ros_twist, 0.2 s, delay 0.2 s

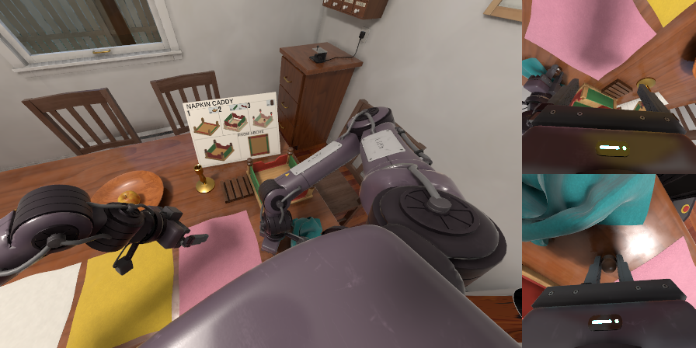R 253 -180 16, 0 1 -100, -58 81 0, 27. L 388 30 184, 17 -39 -91, 92 39 0, 110. Base. Head -33 52. Camera 118 -41 672, 51 -33 -79, -54 -84 0

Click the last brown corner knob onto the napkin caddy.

right_twist: {linear: {x: 0.000, y: 0.001, z: 0.161}, angular: {x: 0.00, y: 0.00, z: 0.00}}
right_gripper: {position: 0.000}
left_twist: {linear: {x: 0.000, y: 0.000, z: 0.000}, angular: {x: 0.00, y: 0.00, z: 0.00}}
left_gripper: {position: 0.110}
cmd_vel: {linear: {x: 0.000, y: 0.000}, angular: {z: 0.00}}
head: {pan: 0.00, tilt: 0.00}
